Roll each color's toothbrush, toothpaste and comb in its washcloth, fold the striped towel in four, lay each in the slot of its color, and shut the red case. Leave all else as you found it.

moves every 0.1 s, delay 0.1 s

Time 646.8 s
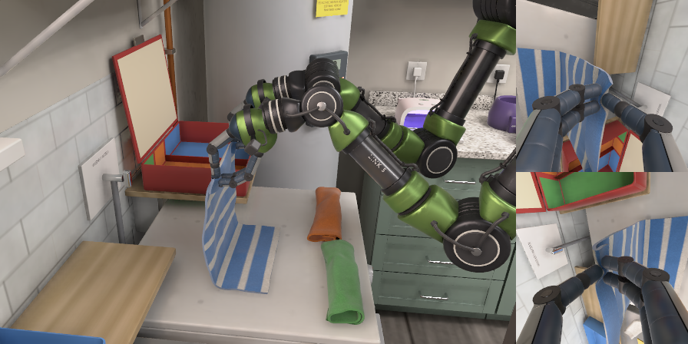C525 R486592497447584509583554485000t500492643i512508645m488508645e602601506 L479592449446584505416446508000t500508643i512491644m488491644e591602417

R487517504499499493500 L487516503500501492500
R487517503499499492500 L487516502499502492500
R488517502499499492500 L487517502499502492500
R488516503499498492500 L488517503499502492500
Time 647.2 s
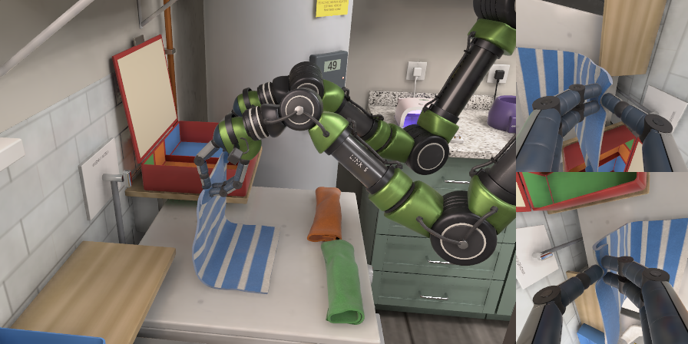C525 R481599498455589507588545486000t500492643i512508645m488508645e596598506 L474599450455589505411455510000t500508643i512491644m488491644e585599418

R489516503499498492500 L489516503499502492500
R490515502498498491500 L491516502499502491500i500507497
R493516502498499491500 L493515502499501491500
R495516501499499492500t500511495 L495516501499501492500m500508497
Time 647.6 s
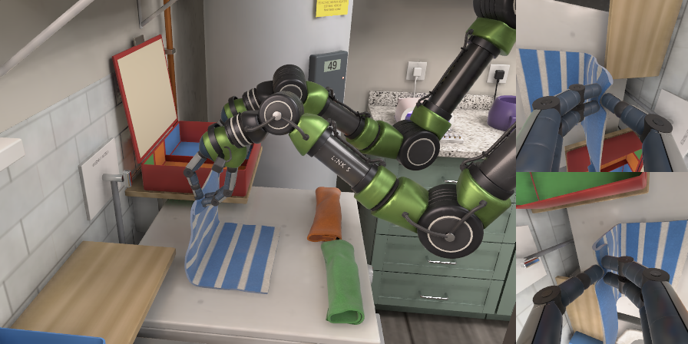C525 R477605499465594504593535487000t500492643i512508645m488508645e591596506 L471605451465594505407465513000t500508643i512491644m488491645e580596420

R499516501499499493500 L498516501499500493500
R501515500499500493500 L502516500499500493500
R504515500499500493500 L505515500499500493500
R506515499499500493500 L506515499499500493500
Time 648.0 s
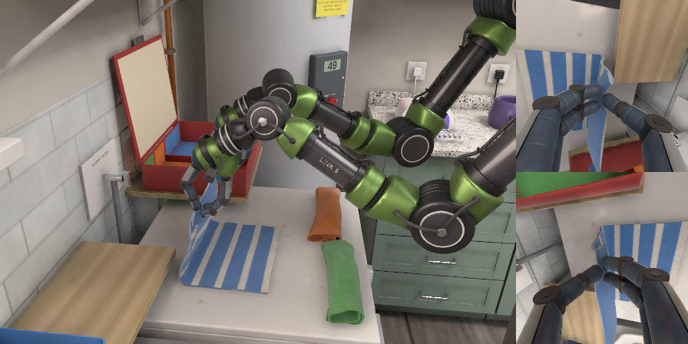C525 R477611499474596503596527487000t500492643i512508645m488508645e588594507 L471611451474596504404473513000t500508643i512491645m488491645e578595420

R508515499499500493500 L507515499499500493500
R509515499499500493500 L508515499499500493500
R509516499499500493500 L509515499499500493500
R510516499499500493500 L510516499499500493500
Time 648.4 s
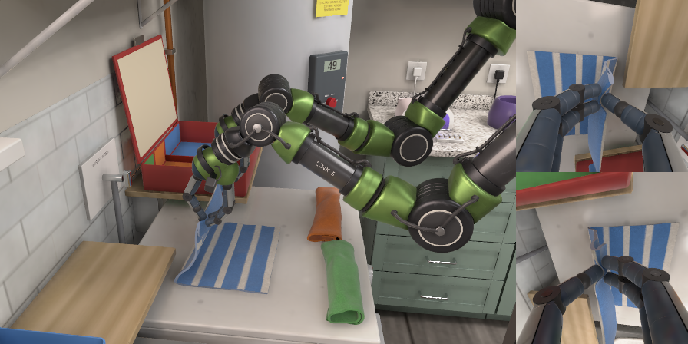C525 R480616499482598502597518487000t500493643i512508645m488508645e588594507 L473616451482598503403482514000t500508642i512491645m488491645e577595420

R512517498499500493500 L512517498499500493500
R514517498499500493500 L515518498499500492500
R517518497499500492500 L517518498499500492500
R519519497499500492500 L519518498499500492500
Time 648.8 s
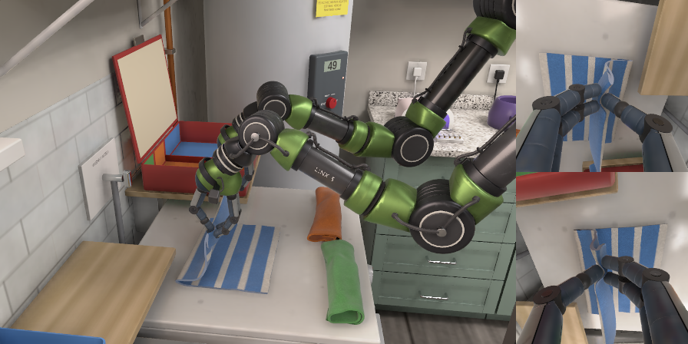C525 R484623498491600501599509487000t500493643i512508645m488508646e589595507 L478623450491600502401491514000t500508642i512491645m488491645e578595420

R521519497499500492500 L521519497499500493500
R521519498499500493500 L522519497499500493500
R521517498499500493500 L521518497499500493500
R519517498499500494500 L518516498499500494500t500491496
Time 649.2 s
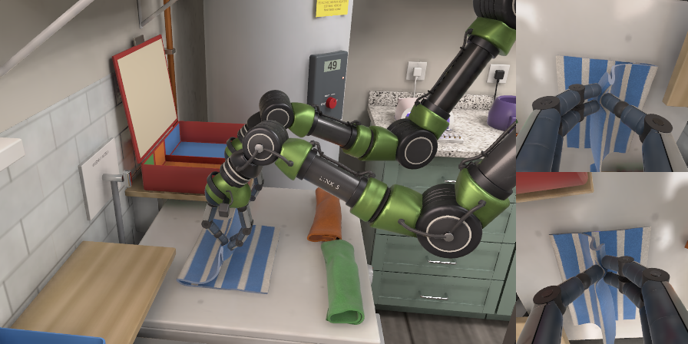C525 R491630497500600500599500486000t500493643i512508645m488508646e592596507 L485630449500600500401500514000t500508642i512491645m488491645e581597419

R517515497499500495500 L517515498499500494500
R515514498500500495500 L515515498499500495500
R514513498500500495500 L514513498500500495500i500508497
R513513499500500495500 L513513498500500496500
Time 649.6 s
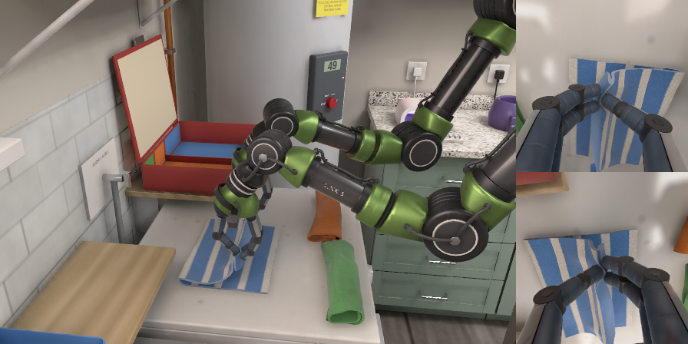C525 R497635497506600499599494486000t500493643i512508645m488508646e594598507 L490635449506600499401507514000t500508642i512490645m488491645e583598418

R512513498499500496500 L513512498500500496500
R512512498499500497500 L512512498499500496500
R511511499499500497500 L511511499
R511510499500500497500 L510510499499500497500
